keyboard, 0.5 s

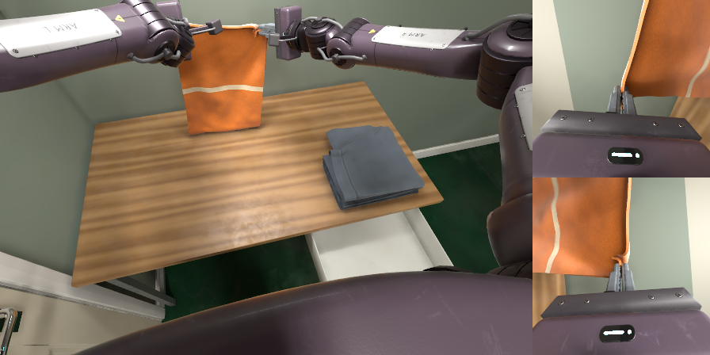R -6 381 712, -63 29 72, -7 -95 32, 3. L -219 341 660, -21 32 92, 7 95 -31, 3. Base. Head -14 57. Camera 1574, 0 84 54, 100 0 0

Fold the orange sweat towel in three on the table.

R> d15 f60 s65 k3 q1 l1 x1 L> d16 f60 s68 k3 l1 x1
